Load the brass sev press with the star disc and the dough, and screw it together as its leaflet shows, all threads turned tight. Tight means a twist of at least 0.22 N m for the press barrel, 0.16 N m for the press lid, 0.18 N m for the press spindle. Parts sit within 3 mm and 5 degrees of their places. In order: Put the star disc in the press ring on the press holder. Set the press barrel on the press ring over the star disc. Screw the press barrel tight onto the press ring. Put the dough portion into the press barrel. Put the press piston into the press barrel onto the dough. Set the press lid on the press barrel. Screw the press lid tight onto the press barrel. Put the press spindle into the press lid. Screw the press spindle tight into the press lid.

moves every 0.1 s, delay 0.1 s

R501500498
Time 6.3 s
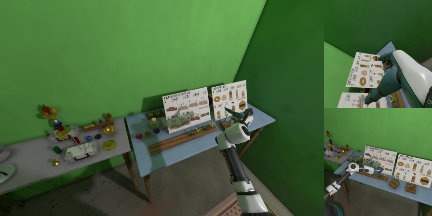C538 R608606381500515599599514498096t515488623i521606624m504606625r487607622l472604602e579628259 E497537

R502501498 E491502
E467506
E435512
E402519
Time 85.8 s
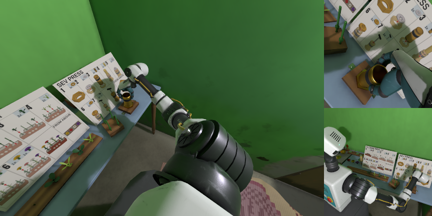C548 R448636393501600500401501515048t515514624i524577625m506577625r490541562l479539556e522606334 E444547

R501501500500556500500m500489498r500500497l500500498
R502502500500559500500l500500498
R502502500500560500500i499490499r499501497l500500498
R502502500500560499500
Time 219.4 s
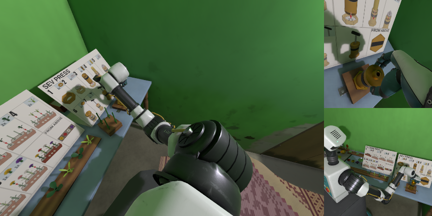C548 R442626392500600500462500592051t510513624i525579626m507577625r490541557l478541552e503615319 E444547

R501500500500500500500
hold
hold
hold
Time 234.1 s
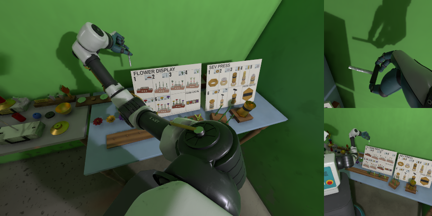C550 R458571409568556547443500582045t516518624i525585625m506571624r490543556l478542551e477593319 E444547

R505470490500470500500
R504478492500475499500
R502487494500483499500
R501494495500491500500
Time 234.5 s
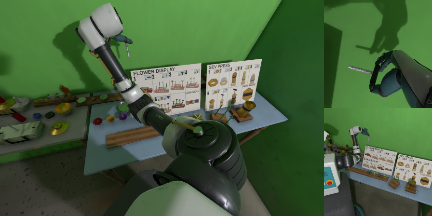C550 R458559407545556570416500554045t516518624i524585625m506571624r490543556l478542551e485593325 E444547

hold
Rt501518496m501501501
hold
hold
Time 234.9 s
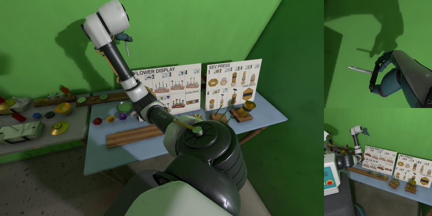C550 R458557406536556575410500544045t516518624i524585625m506571624r490543556l478542551e488593327 E444547

R500499498 B500499496
B499498487
B498497477
B498495468
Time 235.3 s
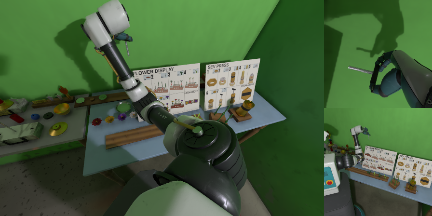C550 R459556406536556574410500544045t514518624i525585625m506572624r490543556l478542551e489593327 E444547

B497493459
B496492450
Rt503518497i497481498 B496491443
B495490436
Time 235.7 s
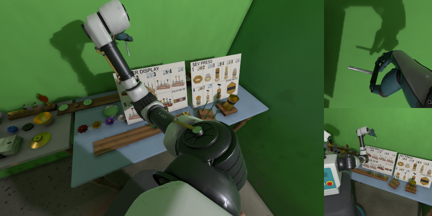C550 R459557406536556574410500544045t514518624i525585625m506572624r490543556l478542551e491593328 E444547

B494489430
B494488426
B494488422
B493488419
